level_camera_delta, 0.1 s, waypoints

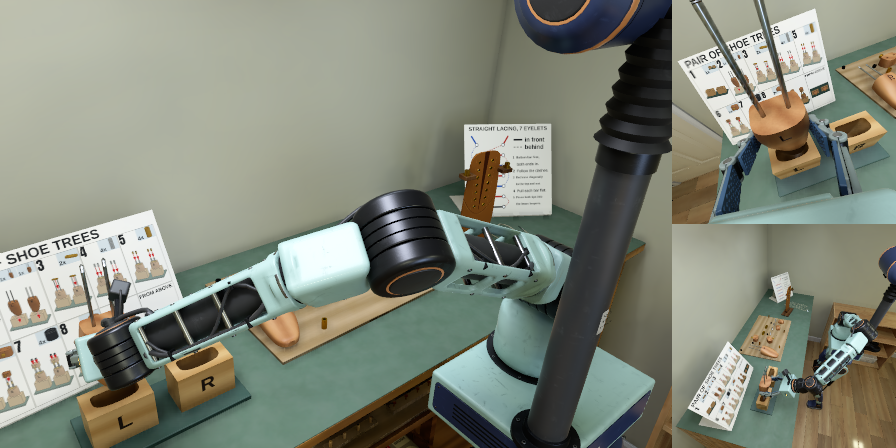R -352 608 697, -42 58 70, 86 1 51, 79. Base. Camera 811, 1 47 88, 100 -3 0

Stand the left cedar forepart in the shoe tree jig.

R499534497500501500491 B500500500
